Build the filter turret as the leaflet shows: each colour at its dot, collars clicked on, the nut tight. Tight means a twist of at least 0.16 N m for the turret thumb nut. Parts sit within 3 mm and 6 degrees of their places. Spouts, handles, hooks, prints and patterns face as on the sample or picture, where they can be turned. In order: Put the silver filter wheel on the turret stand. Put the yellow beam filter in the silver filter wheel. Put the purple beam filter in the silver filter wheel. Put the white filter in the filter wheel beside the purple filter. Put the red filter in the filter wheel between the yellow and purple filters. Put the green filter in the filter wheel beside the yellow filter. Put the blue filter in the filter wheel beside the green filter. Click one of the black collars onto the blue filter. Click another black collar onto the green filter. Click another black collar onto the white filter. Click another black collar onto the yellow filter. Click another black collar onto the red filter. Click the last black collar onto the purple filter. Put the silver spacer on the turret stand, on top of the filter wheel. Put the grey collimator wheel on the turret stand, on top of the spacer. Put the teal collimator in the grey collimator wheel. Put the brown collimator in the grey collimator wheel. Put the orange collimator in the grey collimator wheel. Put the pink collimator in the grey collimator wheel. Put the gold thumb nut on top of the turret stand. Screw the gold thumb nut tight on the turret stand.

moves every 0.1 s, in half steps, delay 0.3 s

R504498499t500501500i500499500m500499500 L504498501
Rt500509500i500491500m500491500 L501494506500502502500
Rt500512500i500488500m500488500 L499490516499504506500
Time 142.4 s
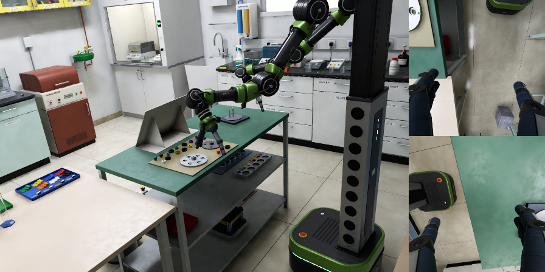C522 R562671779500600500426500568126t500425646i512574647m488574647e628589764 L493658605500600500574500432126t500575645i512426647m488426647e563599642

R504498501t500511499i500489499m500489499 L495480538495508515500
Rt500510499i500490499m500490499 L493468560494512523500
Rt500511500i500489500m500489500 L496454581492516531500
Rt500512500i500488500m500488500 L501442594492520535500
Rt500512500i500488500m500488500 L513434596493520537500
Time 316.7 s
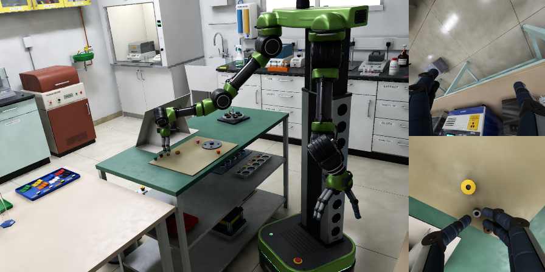C522 R428699712500600500496500400018t500482645i512517647m488517647e512632710 L597681497488593465597519516126t500575645i512426647m488426647e613656590

hold
R500514502
R500530502
R500538502
R500536502t500504500i500495500m500495500
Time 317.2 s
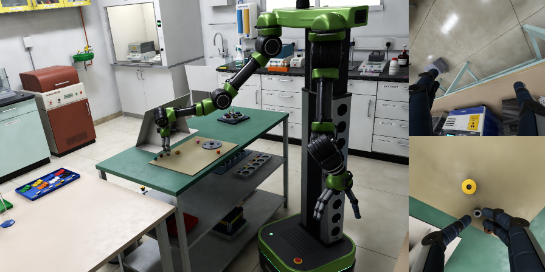C522 R428700712500600500496500400018t500482645i512517647m488517647e512631710 L597681497488593465597519516126t500575645i512426647m488426647e613656590

Rt500505500i500494500m500494500
Rt500505500
Rt500503499i500497499m500497499
Rt500506498i500495498m500495498
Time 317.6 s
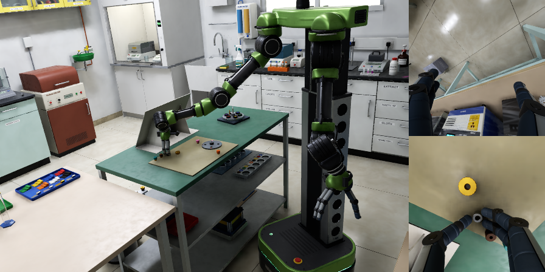C522 R428706712500600500496500400014t500484645i512515647m488515647e510629710 L597681497488593465597519516126t500575645i512426647m488426647e613656590

Rt500509496i500492497m500492497
Rt500509496i500492497
Rm500493497
Rt500509497i500491497m500492497
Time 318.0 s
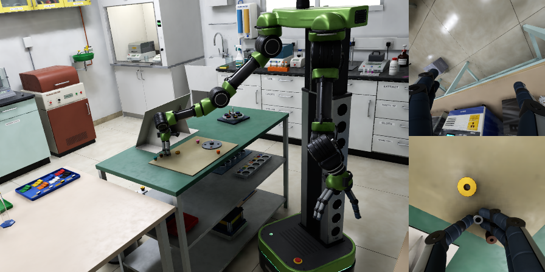C522 R428706712500600500496500400008t500487645i512512647m488512647e510629710 L597681497488593465597519516126t500575645i512426647m488426647e613656590

R505490505
R508476510
R525466531498498500500
R548464561498494500500
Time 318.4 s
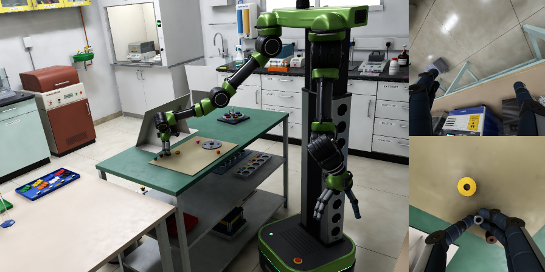C522 R428706712500600500496500400006t500488645i512511647m488511647e510629710 L597681497488593465597519516126t500575645i512426647m488426647e613656590

R571468590500492500500t500507497i500493497m500494497
R586472607500492500500i500494497
R593476612500494500500t500506498m500494498
R593478614500494500500t500507497i500493497
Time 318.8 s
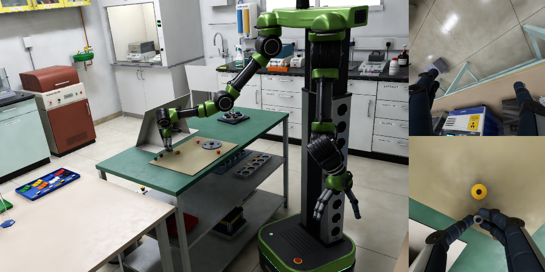C522 R432701718500600500498500400006t500488645i512511647m488511646e516635712 L597681497488593465597519516126t500575645i512426647m488426647e613656590

R593480614t500509496i500492497m500493497
R591480616m500492497
R591480616500498498500i500491497
R591480616
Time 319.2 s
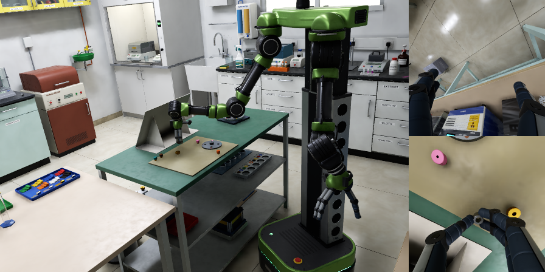C522 R447698737499600499501499400006t500488645i512511646m488511647e532648720 L597681497487593465597519516126t500575645i512426647m488426647e613656590

R593480614
R593480614
R593480614502502500500
R591478614502504500500
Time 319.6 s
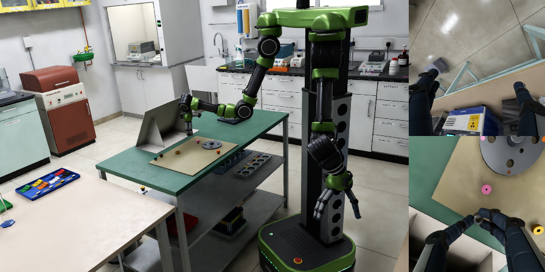C522 R462694756500600499503499400006t500488645i512511647m488511646e545655727 L597681497488593465597519516126t500575645i512426647m488426647e613656590

R591480614502506500500
R591480614500506498500
R591480614500506498500
R591480614
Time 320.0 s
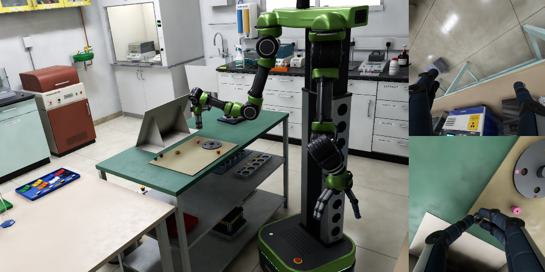C522 R475691773500600499502499400006t500488645i512511647m488511646e555658730 L597681497487593465597519516126t500575645i512426647m488426647e613656590

R591480614502506500500
R591480614
R591478616502506500500
R593478616
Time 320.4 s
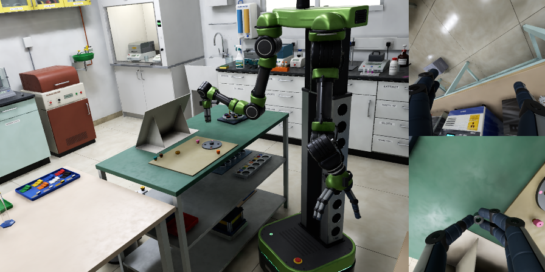C522 R492688794500600499498499400006t500488645i512511647m488511646e561659734 L597681497488593465597519516126t500575645i512426647m488426647e613656590

R593478614500504498500
R593480614
R591480614
R591480614
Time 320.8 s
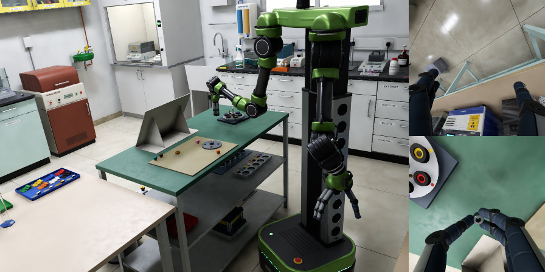C522 R506684813500600499495499400006t500488645i512511647m488511646e563659739 L597681497487593465597519516126t500575645i512426647m488426647e613656590

R591480614
R592484612
R580492598
R560504572502498500500
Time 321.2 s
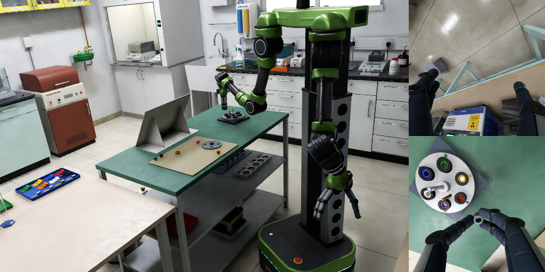C522 R521681832500600499495499400006t500488645i512511647m488511646e564657747 L597681497488593465597519516126t500575645i512426647m488426647e613656590

R537508545
R518506522
hold
hold
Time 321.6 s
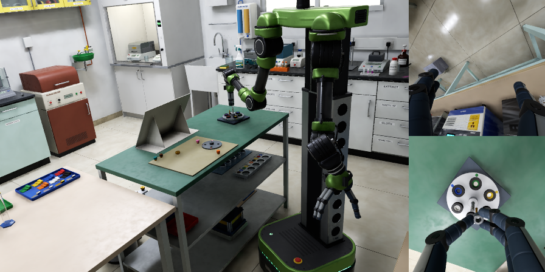C522 R533681847500600499495499400006t500488645i512511647m488511646e565654756 L597681497488593465597519516126t500575645i512426647m488426647e613656590

hold
R502500500
hold
hold
R502500498
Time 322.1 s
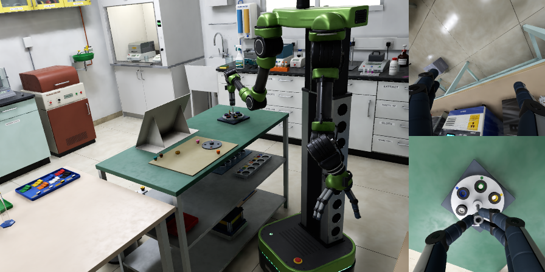C522 R535681849500600500496500400006t500488645i512511647m488511646e566654757 L597681497488593465597519516126t500575645i512426647m488426647e613656590

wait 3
R502502500
R502506500
R502512500
R502518500
R504532501
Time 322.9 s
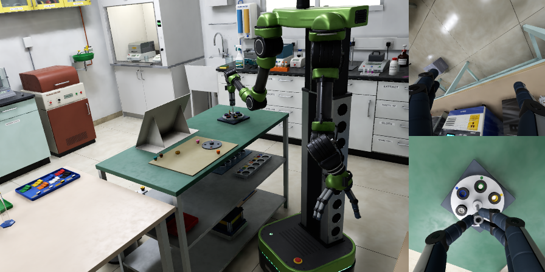C522 R535682849500600500496500400006t500488645i512511647m488511646e566654757 L597681497488593465597519516126t500575645i512426647m488426647e613656590

R504544501
R502554500
R502554500
R502546500
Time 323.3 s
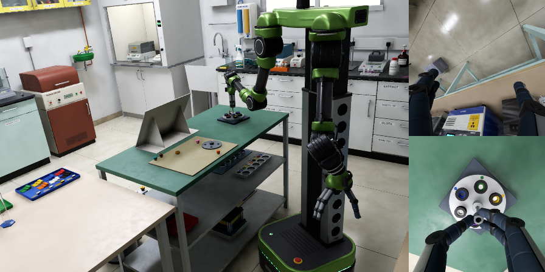C522 R535685849500600500496500400006t500488645i512511647m488511646e566654756 L597681497488593465597519516126t500575645i512426647m488426647e613656590

R502534500t500506498i500493497m500494498
Rt500502499i500497499m500498499
R502506500t500499500i500501500m500501500
Rt500498500i500502500m500502500
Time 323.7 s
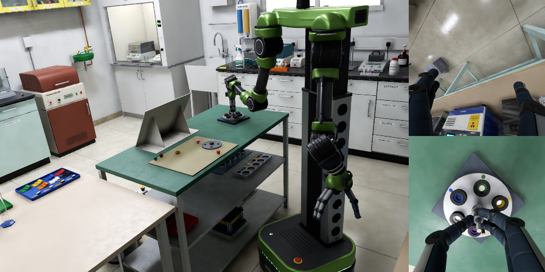C522 R535694849500600499496499400006t500488645i512511647m488511646e567655754 L597681497488593465597519516126t500575645i512426647m488426647e613656590

Rt500497500i500503500m500503500
Ri500503500m500503500
Ri500503500
Ri500503500m500502500
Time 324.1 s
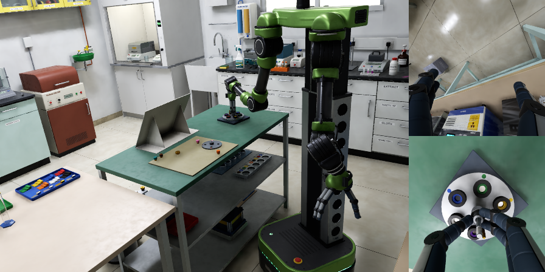C522 R535695849500600500496500400010t500486645i512513647m488513647e567656754 L597681497488593465597519516126t500575645i512426647m488426647e613656590

Rt500499500m500502500
R502488498
R502472498
R502440498500502500500t500499501
R501406496500506500500
R494388477500510500500t500493500i500506500m500506500
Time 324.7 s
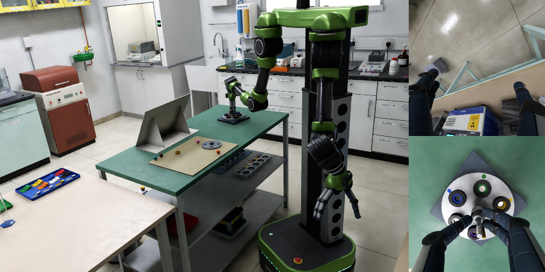C522 R535695849500600500496500400016t500483645i512517647m488516647e567656754 L597681497488593465597519516126t500575645i512426647m488426647e613656590

R481390446500510500500
R469418413
R459458387498504500500
R454494372
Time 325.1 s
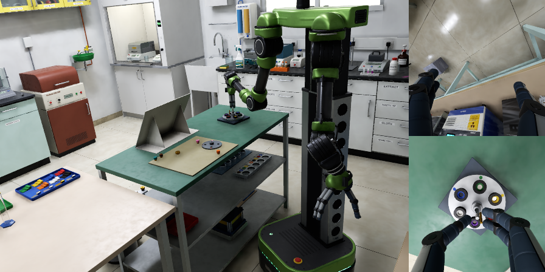C522 R534682848500600500493500400020t500481646i512518647m488518647e566655756 L597681497488593465597519516126t500575645i512426647m488426647e613656590

R451516365498498500500
R452526363
R452528363498494502500
R452528363498492502500
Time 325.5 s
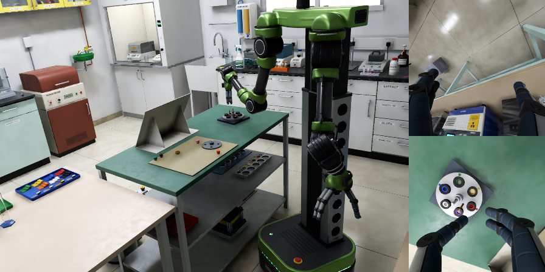C522 R528673832500600500490500401030t500476645i512523647m488523647e565657748 L597681497488593465597519516126t500575645i512426647m488426647e613656590

R452528363498488502500
R451530365500486500500
R451530365500486500500
R451530365498484500500
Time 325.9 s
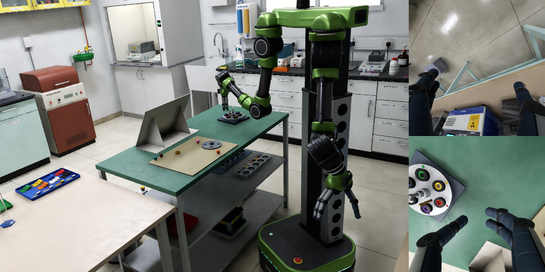C522 R520677809500600500493500400030t500476645i512523647m488523647e570661734 L597681497488593465597519516126t500575645i512426647m488426647e613656590

R451528365498482502500
R451528365498480502500
R453530366498478502500
R451530365498476502500
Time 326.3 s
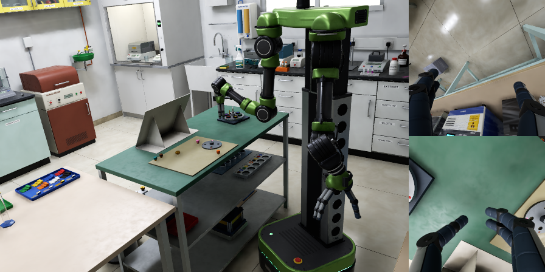C522 R511682786500600501501501400030t500476645i512523647m488523647e577662725 L597681497488593465597519516126t500575645i512426647m488426647e613656590

R451530365498476502500
R451530365498476500500
R452534369498476500500
R458534387498478500500
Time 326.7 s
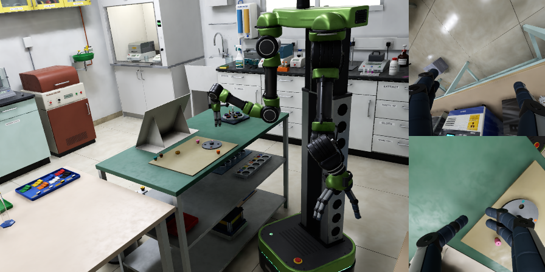C522 R503687763500600501513501401030t500476645i512523647m488523647e582662722 L597681497488593465597519516126t500575645i512426647m488426647e613656590

R468536417498484502500
R480530452
R492518478
hold
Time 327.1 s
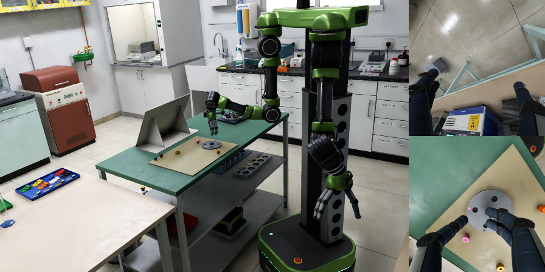C522 R496692744500600501525501403030t500476645i512523647m488523647e582662722 L597681497488593465597519516126t500575645i512426647m488426647e613656590

hold
hold
R502520502
R502538502
